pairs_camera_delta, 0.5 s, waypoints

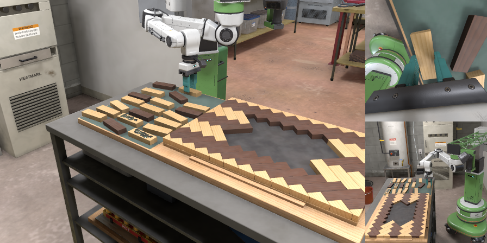R 33 -152 1553, 1 89 45, -67 34 -66, 34. Base. Camera 618, -2 -89 -45

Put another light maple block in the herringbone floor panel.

position x=+25 y=-25 z=-57 rotation rx=-0.2 ry=+4.6 rz=+2.2 grip=-9 | base forward=+0 left=+0 turn_left=+0.0
